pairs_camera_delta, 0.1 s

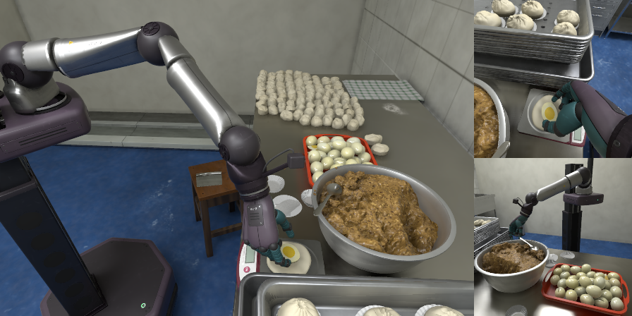R 106 185 605, 55 58 61, -21 80 -56, 28, tips 15 17 125, 15 77 125, 6 43 74, -10 40 66, -21 39 60. Camera 1424, -3 -81 -59

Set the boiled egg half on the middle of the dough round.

position x=-24 y=-33 z=-12 rotation rx=+0.0 ry=-0.1 rz=+0.1 grip=+4 thumb thumb_x=+0 thumb_y=-3 thumb_z=+0 index index_x=+0 index_y=+3 index_z=+0 middle middle_x=+0 middle_y=+0 middle_z=+0 ring ring_x=+0 ring_y=+0 ring_z=+0 little little_x=+0 little_y=+0 little_z=+0
